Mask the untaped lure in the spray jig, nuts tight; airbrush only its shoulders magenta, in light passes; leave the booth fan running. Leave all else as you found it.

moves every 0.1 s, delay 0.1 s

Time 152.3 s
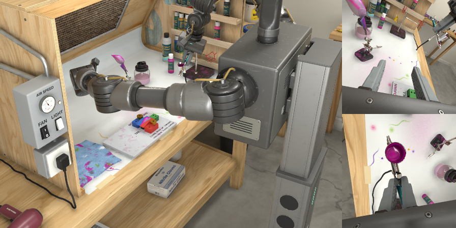C531 R514702677477596517407474526011e572613707 L454709653564531570577476440050e453666552

R457507479509486497500e446500467 L501501504502499497500
R457507484508480499500e463505477
R458507487507473501500e475509485
R459508491507470503500e483511492
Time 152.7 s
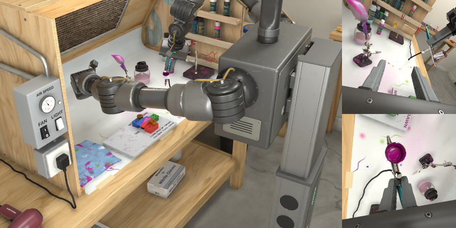C531 R496705670477594524403476501011e549612694 L454709655565526572576475440050e456669556

R458509494508469503500e486511494
R458509496509470504500
R456509496510470504500
R456509496511471504500
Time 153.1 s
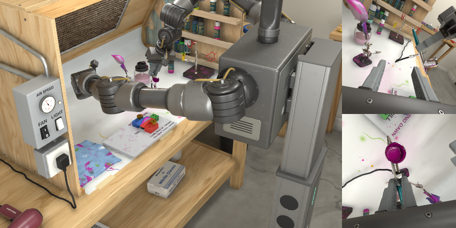C531 R479709667464591522413475458011e542617690 L454709655565526571576475440050e456669556

R458508497511472504500
R467507498509477503500e490505492
R476505499507484503500e489482479
R487501500504491502500e492476479
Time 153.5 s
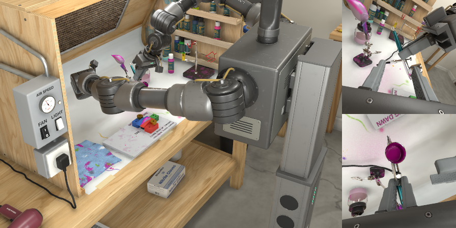C531 R463713666453586519434480428011e537621687 L454709655565526572576475440050e456669556

hold
hold
hold
hold
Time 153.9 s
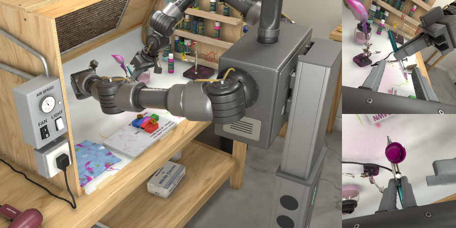C531 R461713666451585519438481424011e534615682 L454709655565526571576475440050e456669556

hold
hold
R501499498
R501499499
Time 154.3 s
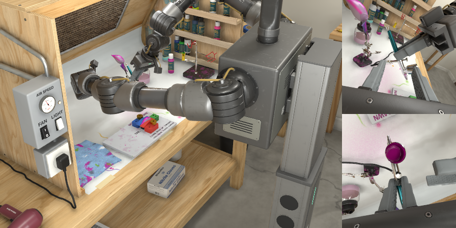C531 R461713666451585519438481424011e535615682 L454709655565526571576475440050e456669556

hold
hold
L500499499
hold
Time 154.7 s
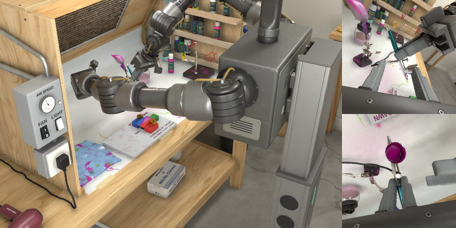C531 R462713666451585519438481424011e535615682 L454709655565526571576475440050e456669556

hold
hold
R500499500 L507502507
L513505515501500501500
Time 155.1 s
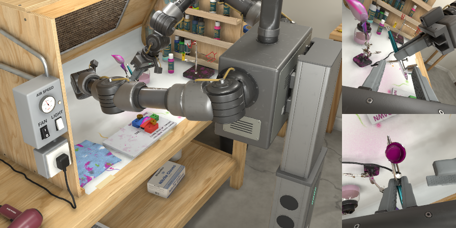C531 R462713666451585519438481424011e535615682 L455709656565526572576475440050e456669556

L519507520
L517507520500500500500
L516505517
L513505514500500500495
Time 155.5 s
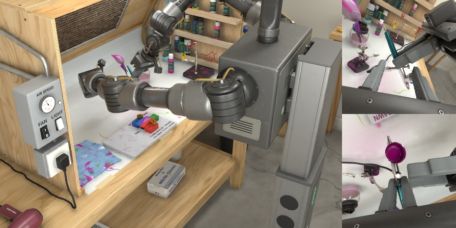C531 R462713666451585519438481424011e535615682 L461712663565526571576475440050e460671561

L509504510
L506503507
L503502504
R500499499 L502502502
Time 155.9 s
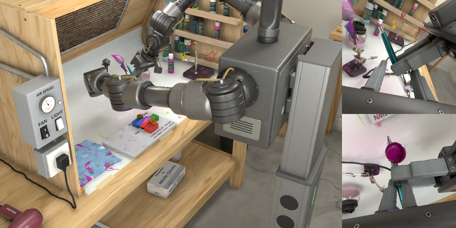C531 R461713666451585519438481424011e535615682 L465713666565526571576476440045e463672565

R500498498 L500502501
R501497497 L499501501
L499501501
hold
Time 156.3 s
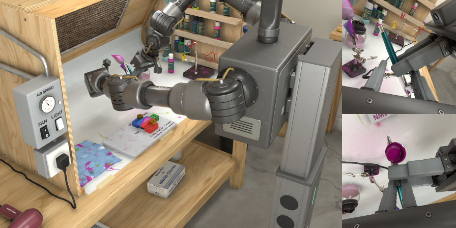C531 R461713666451585520437481424011e535615682 L465714667565526571576475439046e463672566

hold
R502498497 L498501502498499498500
R503498496 L497501503496498496500
R503497496 L497501503496497496500
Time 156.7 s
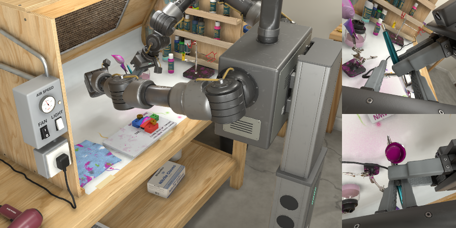C531 R461712666451585520437482424011e535615682 L465714667566525571575473440046e464672567

R504498494 L496501503497497497500e502501503
R504498493 L496501503497497497500e503501503
L495501503497498498500e504500504
R504497493 L495501503498498499500e503499504
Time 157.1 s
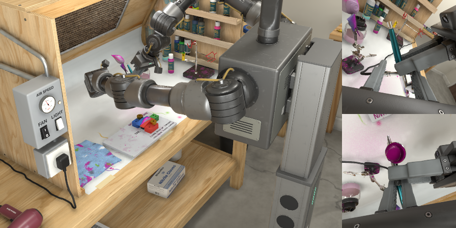C531 R462712667450584521437482424011e535615682 L465714667566525571574466443047e465672568

Le503500503
hold
hold
hold
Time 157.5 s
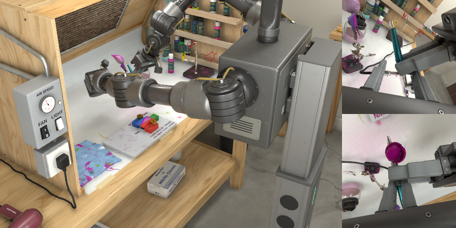C531 R462712667450584521437482424011e534615682 L465714667567525570574464443047e466672569

hold
L495501503499497500500
R505498492
L495502503498497499500
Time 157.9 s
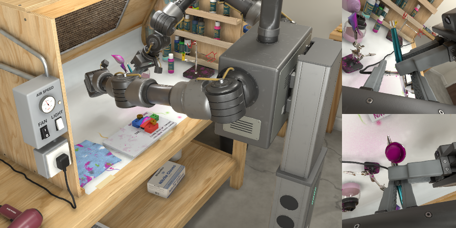C531 R462712667450584521437482424011e534615682 L465714667567525570574463443047e466672569

L495502503497496498500
R504498492 L495502503496496497500
L495502502497496498500
L495502502498497499500
